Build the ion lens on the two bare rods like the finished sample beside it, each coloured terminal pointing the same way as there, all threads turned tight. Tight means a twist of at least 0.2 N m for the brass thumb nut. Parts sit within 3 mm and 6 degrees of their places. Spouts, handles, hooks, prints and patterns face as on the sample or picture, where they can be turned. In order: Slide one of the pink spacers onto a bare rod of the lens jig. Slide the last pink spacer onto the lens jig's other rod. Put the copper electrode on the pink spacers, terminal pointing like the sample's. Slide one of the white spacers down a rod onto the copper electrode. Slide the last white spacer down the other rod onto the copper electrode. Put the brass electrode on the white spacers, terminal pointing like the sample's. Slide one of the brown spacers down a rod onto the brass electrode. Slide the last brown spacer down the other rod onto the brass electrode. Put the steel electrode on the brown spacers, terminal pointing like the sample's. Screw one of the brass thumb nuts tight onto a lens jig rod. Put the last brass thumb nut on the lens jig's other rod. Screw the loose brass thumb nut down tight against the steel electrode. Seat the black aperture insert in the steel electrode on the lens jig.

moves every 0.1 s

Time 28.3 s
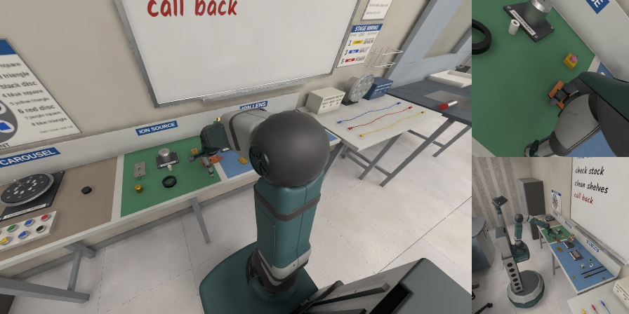C544 R467635370511598482451521584049t515503625i515590626m506543574e519534290 E473544

R490499511501499500500
R496491509503500502500
R501483511506502504500
R504486525510504505500
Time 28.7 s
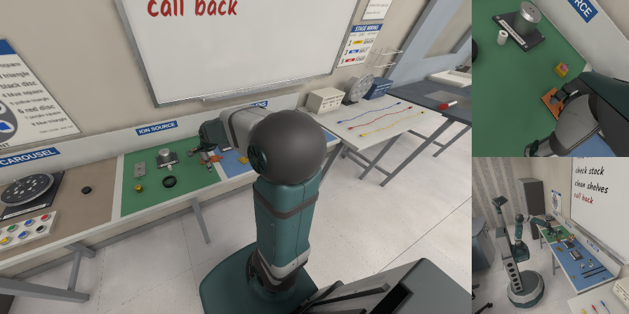C544 R466630376507599488451514586049t515503625i515591626m506543574e518534291 E473544

R505494538513505506500
R505500538511505505500
R504500528508503504500
R503500515505502502500
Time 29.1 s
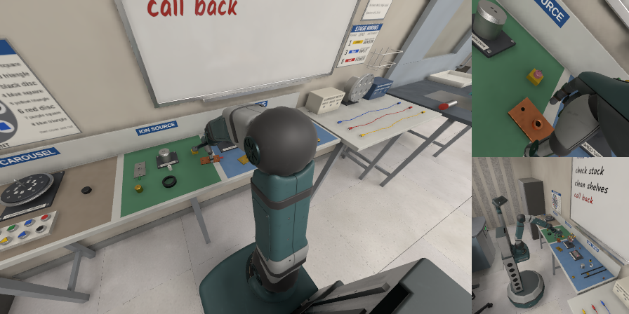C544 R466630389500600500456500590049t515503625i515591626m506543574e517535295 E473544

hold
hold
hold
R504501501497501499500
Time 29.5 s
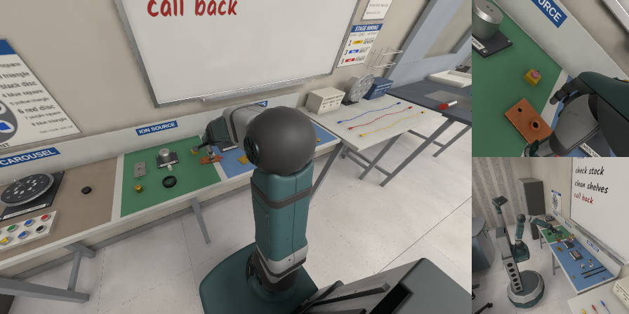C544 R467630391499600502456498590049t515503625i515591626m506543574e517535296 E473544

R508502502494502497500
R513503504490503496500
R517504505487504495500
R518505505488504495500
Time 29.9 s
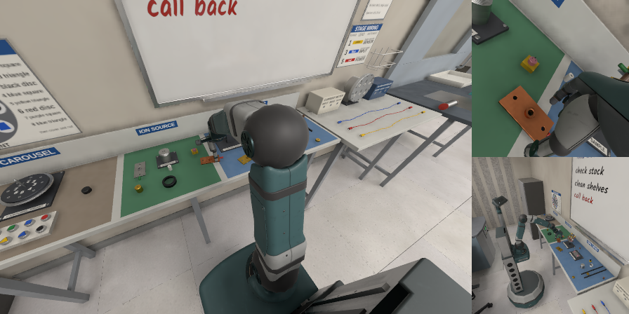C544 R472631391504599489461512591049t515503625i515591626m506543574e516536300 E473544

R518507504492503496500
R512508502496502498500
R506509500
R503506495
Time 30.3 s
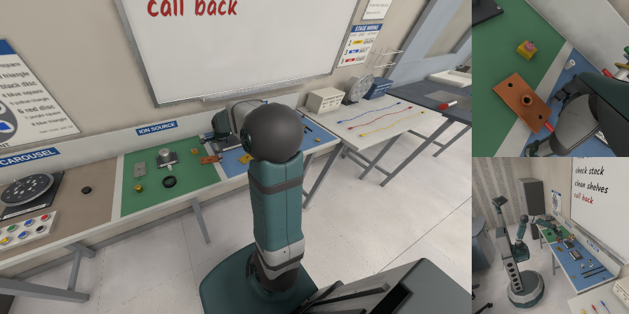C544 R477635392507598481464521591050t515503625i515591626m506543574e516537304 E473544

R504502489
R507500483i500499500
R508500479
R507500474
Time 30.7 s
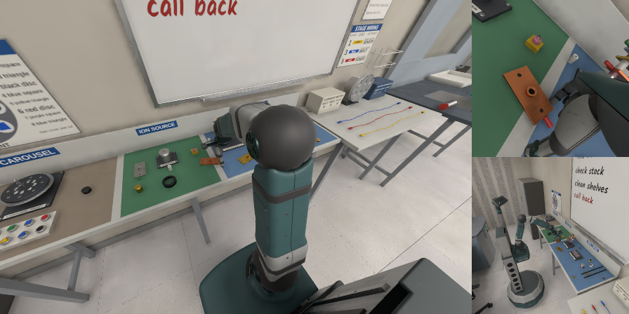C544 R480635384507598481464520591050t515503625i515592625m506543574e518536298 E473544

R505500472499499500500
R503500471499498500500i500498500
R500500471499497500500
R495500471500496500500
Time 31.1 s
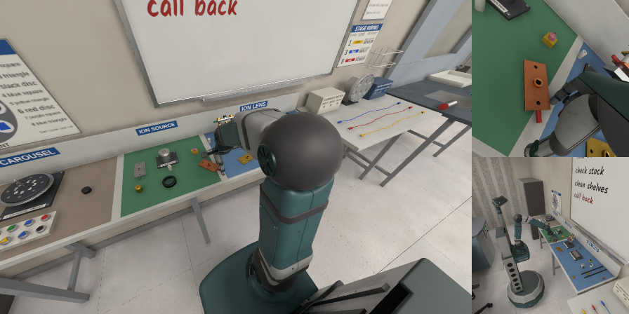C544 R481635374508598481462520590049t515503625i515591625m506543574e522533288 E473544

R491500472500495500500
R488500474499494500500
R485500476499493500500
R482500478499493500500
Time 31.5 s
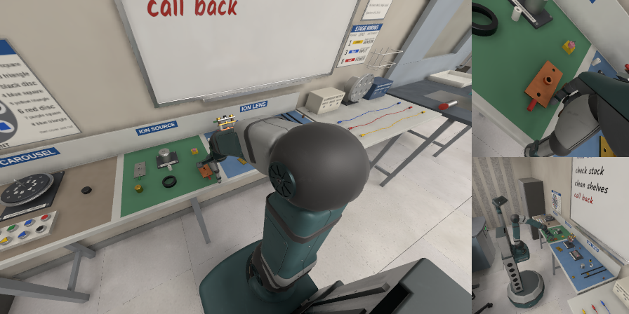C544 R476635361510598482453520586049t515503625i515590625m506543574e524532281 E473544

R479500480500492500500i501500500
R476500483500492500500
R474500486500492500500i501501500
R473500490499493500500i500501500
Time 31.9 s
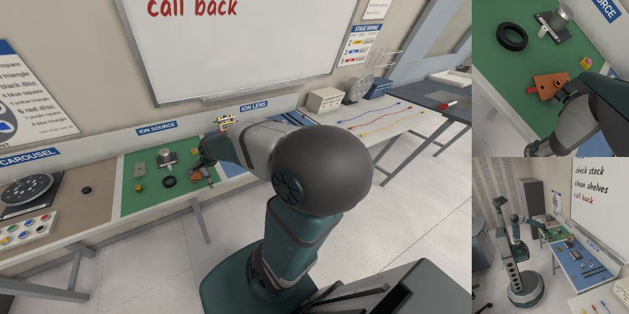C544 R467635355512598483443521580049t515503625i515590625m506543574e524532280 E473544

R473500493499493500500
R477500495500495500500
R484499497500497501500
R492493500502499502500
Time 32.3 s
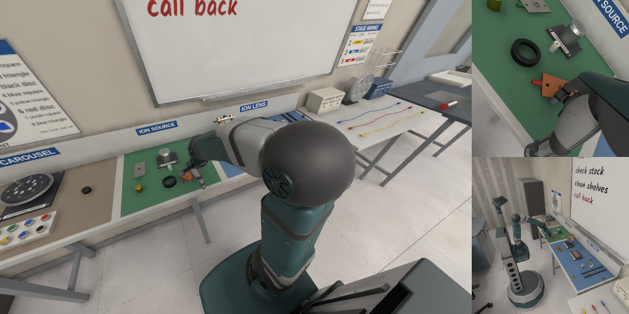C544 R460634353513598484438520576049t515503625i515590625m506543574e522533283 E473544

R495487504504500503500i500501500
R491487513506500505500
R484490524508501506500
R480496530508501506500
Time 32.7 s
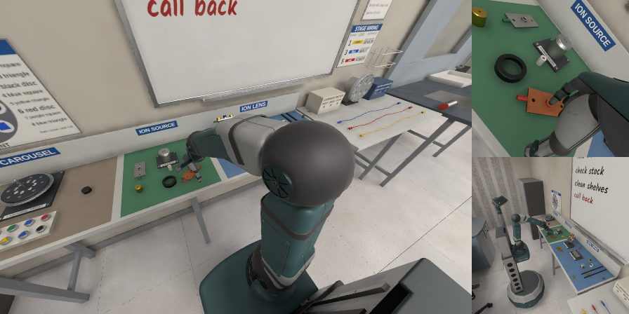C544 R454629361505600493438509578050t515503625i515591625m506543574e522533283 E473544

R480500529508500506500
R485501522507500505500
R490500515505500504500
R495500508
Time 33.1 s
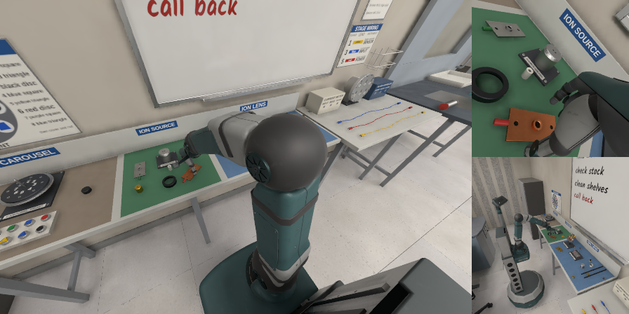C544 R448630369499600501438498578050t515503625i515591625m506543574e517534288 E473544

R498500503501500501500
hold
hold
R501502500t500502497i500495493
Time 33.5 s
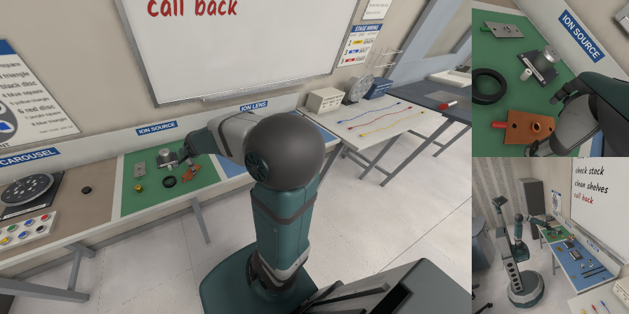C544 R447630370499600502438498578049t515503625i515591625m506543574e517534289 E473544

R501504500t500503496
R501507501t500504493i500495492
R501508501t500504493i500496492
R501510500t499505492i500495493
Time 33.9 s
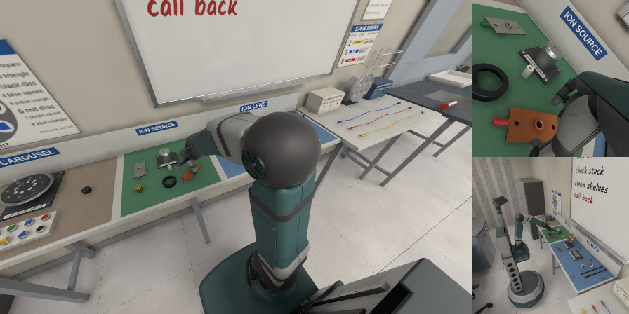C544 R448633370499600502438498578039t516509617i515582614m506543574e516534290 E473544

R501511500t500506491i501496493
R501511500t500505492i501496495
R501511500t501505494i501496497
R500509500t500504497i500496499
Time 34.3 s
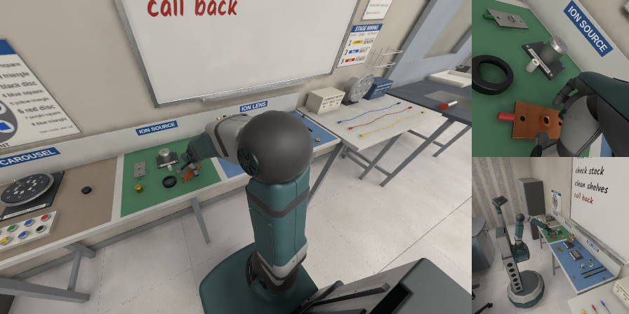C544 R448637370499600502438498578030t516516608i516577608m506543574e514535292 E473544

R500508501t501505498i500496499
R500506500t501505499i501495500
R500504500t501505500i501495500
R500503500i500495500
